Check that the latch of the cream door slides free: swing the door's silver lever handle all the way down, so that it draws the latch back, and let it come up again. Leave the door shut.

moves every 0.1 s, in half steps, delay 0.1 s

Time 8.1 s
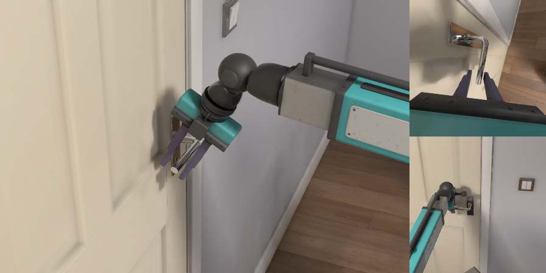C530 R482697548456588518581548466036e535638523

hold
R501500498502500501500
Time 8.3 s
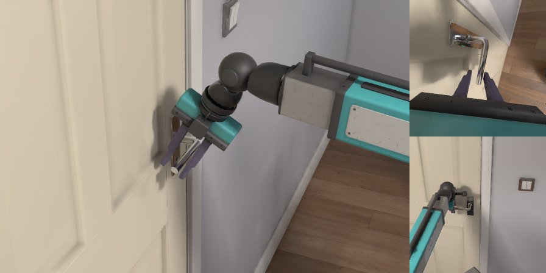C530 R482697548455588518581548467036e535638524

hold
hold
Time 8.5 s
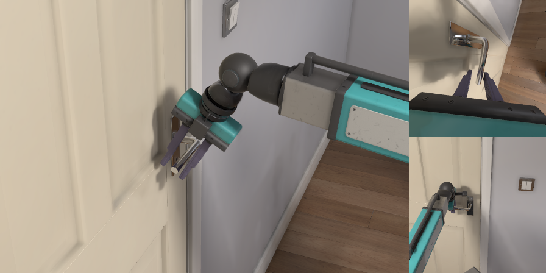C530 R482697548455587519581549467036e535638523

hold
R507484498
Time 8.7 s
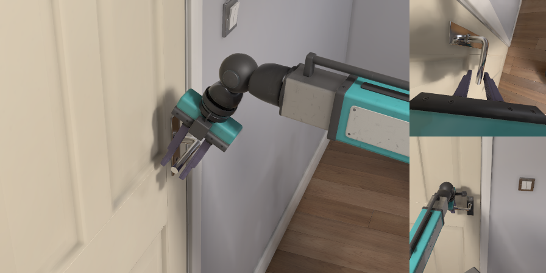C530 R482697548455587519581549467036e535638523

R517466493
R529446488
